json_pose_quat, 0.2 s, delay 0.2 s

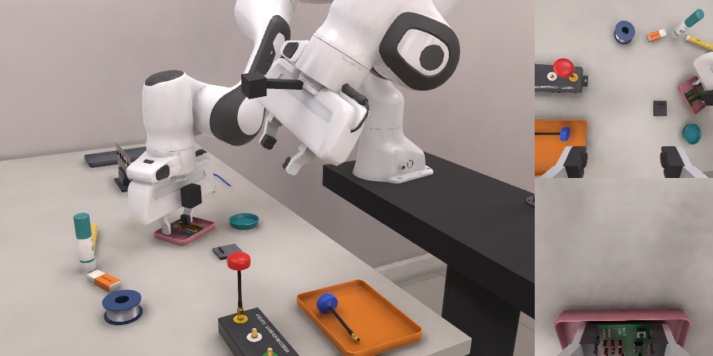R 685 -124 18, -2 0 -100, -83 -56 2, 39. L 597 166 225, 49 -18 -85, 6 -97 24, 60. Camera 886 810 425, -37 -87 -32, -92 39 -1
{"right": {"position": [0.685, -0.124, 0.018], "rotation": [0.006, 0.884, -0.467, -0.006], "gripper": 0.039}, "left": {"position": [0.597, 0.166, 0.225], "rotation": [0.108, 0.961, 0.060, 0.247], "gripper": 0.060}}

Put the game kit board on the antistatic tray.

{"right": {"position": [0.685, -0.124, 0.022], "gripper": 0.054}}
